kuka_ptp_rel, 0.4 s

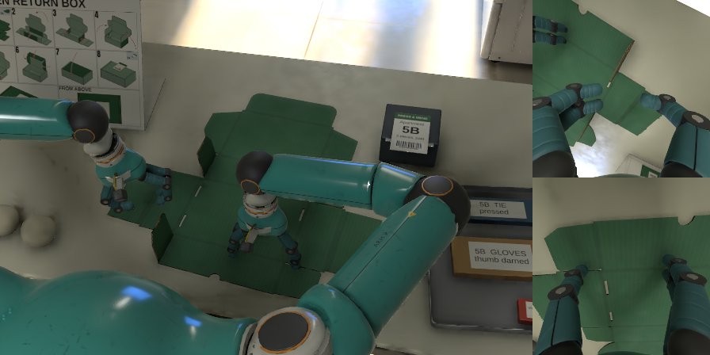R joints 102 54 -80 116 83 -81 -1, 432 -92 30, -1 -1 -100, 7 100 -1, 108, tips 0 -58 151, 12 66 149, -12 68 148. L joints 109 77 -81 124 93 -66 4, 448 146 104, 8 -22 -97, -36 90 -24, 46, tips 0 33 130, 12 -31 131, -12 -31 131. Torso joints 379. Base. Camera -245 -333 1061, 63 21 -75, 25 -97 -6

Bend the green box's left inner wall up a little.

R: PTP_REL {A1 3.13, A2 -10.61, A3 0.83, A4 -18.72, A5 2.37, A6 -1.40, A7 -8.06}
R: GRIP(126.1)
R: SET_thumb({thumb_x 0.0, thumb_y -18.0, thumb_z -5.3})
R: SET_index({index_x 0.0, index_y 9.3, index_z -4.0})
R: SET_middle({middle_x 0.0, middle_y 6.1, middle_z -2.9})
L: PTP_REL {A1 -0.39, A2 6.84, A3 -2.53, A4 0.96, A5 -7.66, A6 -0.42, A7 35.11}
L: GRIP(46.6)
